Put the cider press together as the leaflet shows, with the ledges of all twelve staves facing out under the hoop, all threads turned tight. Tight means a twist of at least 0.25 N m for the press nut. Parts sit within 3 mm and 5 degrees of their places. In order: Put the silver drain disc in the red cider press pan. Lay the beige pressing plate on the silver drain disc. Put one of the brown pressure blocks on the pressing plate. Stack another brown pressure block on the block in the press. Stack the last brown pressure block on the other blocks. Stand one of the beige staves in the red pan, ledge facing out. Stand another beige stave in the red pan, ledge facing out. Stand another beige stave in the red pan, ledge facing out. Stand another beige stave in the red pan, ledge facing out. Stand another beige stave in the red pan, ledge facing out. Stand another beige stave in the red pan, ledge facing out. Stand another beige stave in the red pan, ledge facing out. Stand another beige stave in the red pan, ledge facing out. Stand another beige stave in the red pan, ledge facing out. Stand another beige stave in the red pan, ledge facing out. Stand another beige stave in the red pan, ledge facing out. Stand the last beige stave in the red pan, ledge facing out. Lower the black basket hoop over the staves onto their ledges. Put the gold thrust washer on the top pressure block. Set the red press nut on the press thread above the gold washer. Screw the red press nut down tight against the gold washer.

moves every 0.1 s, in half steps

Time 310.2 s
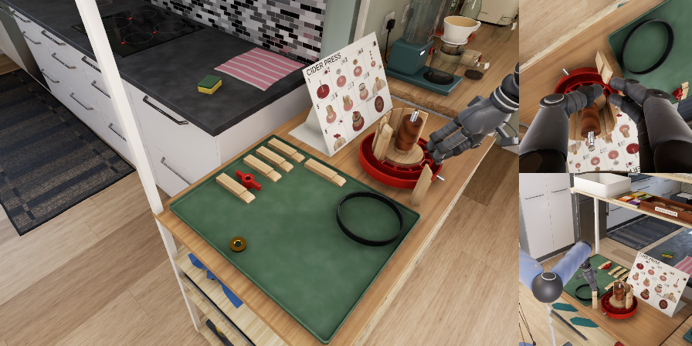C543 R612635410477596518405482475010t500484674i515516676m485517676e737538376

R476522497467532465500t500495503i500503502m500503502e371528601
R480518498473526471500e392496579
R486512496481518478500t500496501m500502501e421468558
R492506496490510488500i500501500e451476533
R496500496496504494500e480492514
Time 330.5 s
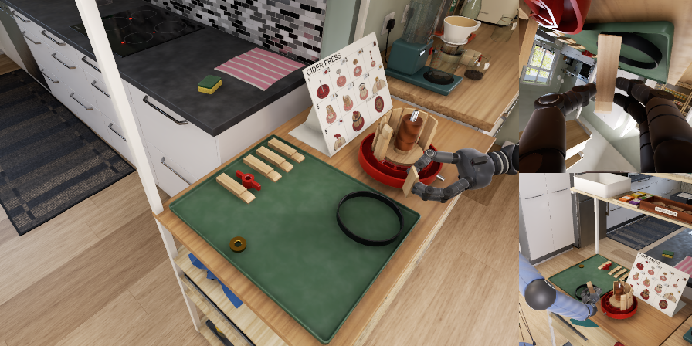C543 R603652405402520495511529405026t500475676i515524678m485523678e745542367

R559520523451510533500
R551530523457508531500
R542536515467506523500
R522538505482504514500
R506528498
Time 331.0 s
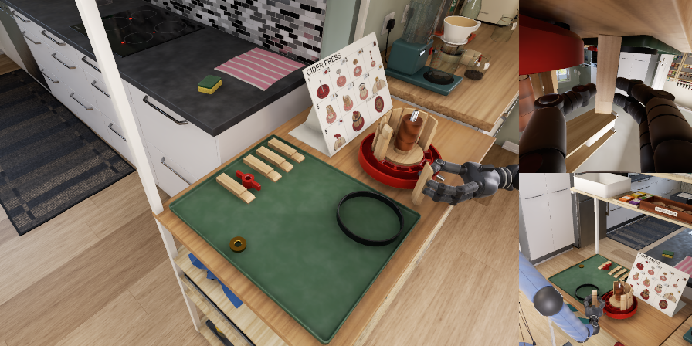C543 R613659410400501497503503400026t500475676i515524678m485523678e738556371

R498514496
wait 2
R500498498t500514495i500489496m500488496
Rt500506498i500495499m500495499
Rt500499500i500501500m500501500
Rt500498500i500502500m500502500
Rt500497500i500503500m500503500
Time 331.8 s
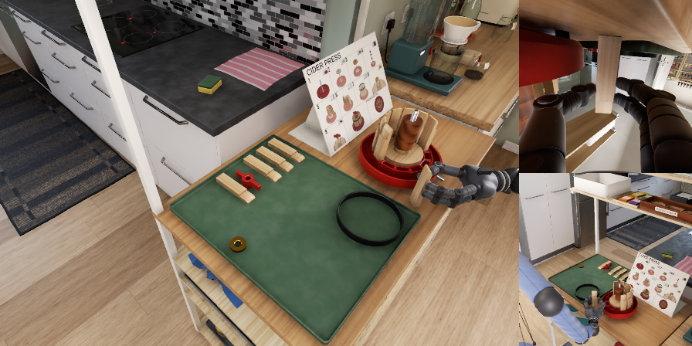C543 R613661409400500497503502400031t500472676i515526678m485525678e736559372

Rt500496500i500504500m500504500
Rt500495500i500505500m500505500
hold
Rm500503500
hold
R500496498
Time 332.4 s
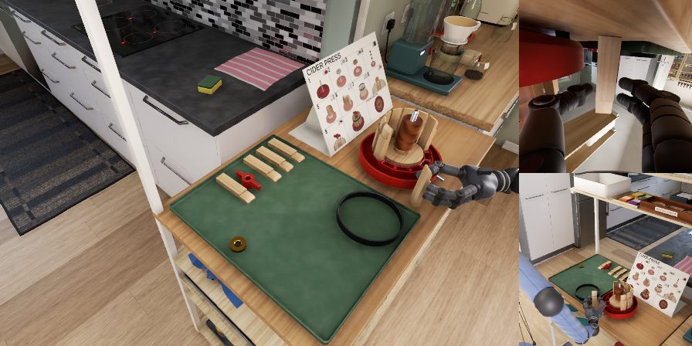C543 R613661409400500497503502400042t500467676i515531678m485531678e736559372

R516492498
R536488499
R548470497492508492500
R546448497482518484500
R534430495475526475500
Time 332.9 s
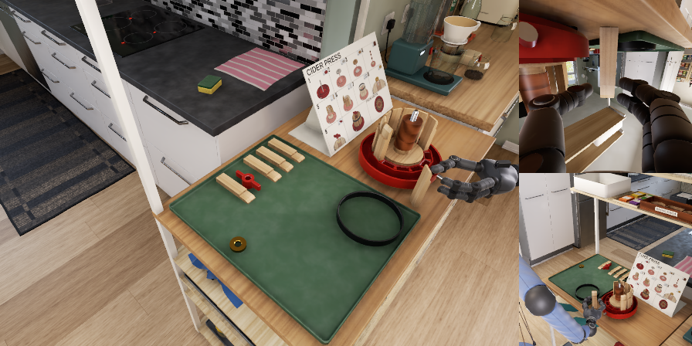C543 R623654410400507505494494400042t500467676i515531678m485531678e745549365

R514428492471528469500
R502424492469532465500
R498420494467534463500
R498422494463536461500t500507500i500493500m500492500
R492434496463536461500t500511500i500488500m500488500e542452425
